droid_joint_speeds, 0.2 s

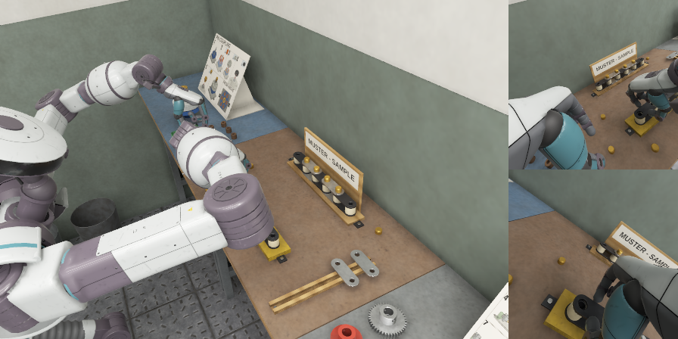R joints 140 18 -99 113 -119 86 -83, 687 128 902, 3 -2 -100, 100 0 3, 15, tips 24 33 134, 26 82 136, 8 55 79. L joints 121 82 -63 121 95 -69 32, 635 330 1024, -6 -25 -97, -97 25 0, 20, tips 21 -30 153, 22 -86 155, 8 -55 92. Torso joints 275. Base. Camera 391 -887 1693, 28 77 -58, 91 -41 -10

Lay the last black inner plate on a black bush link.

[-0.02, 0.00, -0.02, 0.00, -0.03, -0.01, 0.01, 1.00, 0.000, 0.000, 0.000, 0.000, 0.000, 0.000, 0.000, 0.000, 0.000, 0.00, 0.00, 0.00, 0.00, 0.00, 0.00, 0.00, 0.84, 0.000, 0.000, 0.000, 0.000, 0.000, 0.000, 0.000, 0.000, 0.000, 0.000, 0.000, 0.000, 0.00]
